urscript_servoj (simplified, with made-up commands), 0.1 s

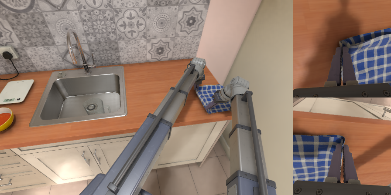R joints -17 140 140 19 -82 -31, 708 112 943, 3 34 -94, -73 64 21, 5. L joints 6 150 150 4 -70 -143, 828 240 943, 34 -2 -94, 64 -72 25, 3. Torso joints 677. Camera 26 49 1630, 56 41 -72, 59 -81 0
right: servoj([-0.2986, 0.140, 0.140, 0.3268, -1.4394, -0.5434])
right: rq_move(240)
left: servoj([0.1070, 0.150, 0.150, 0.0631, -1.2234, -2.5035])
left: rq_move(246)
set_torso([0.677])

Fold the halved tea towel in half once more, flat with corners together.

right: servoj([-0.2984, 0.140, 0.140, 0.3268, -1.4405, -0.5435])
right: rq_move(233)
left: servoj([0.1068, 0.150, 0.150, 0.0619, -1.2239, -2.5028])
left: rq_move(255)
